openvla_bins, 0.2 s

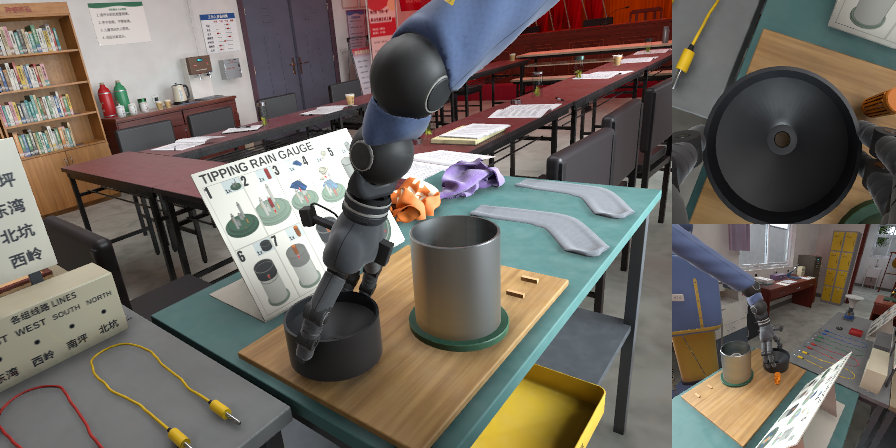R -3 135 708, -22 84 50, 46 -36 81, 133, tips 0 -80 177, 15 75 178, -15 75 179. Camera 456, -12 -93 -35

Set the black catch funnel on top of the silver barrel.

126 101 119 128 131 129 198 128 128 128 128 128 128 128 128 128
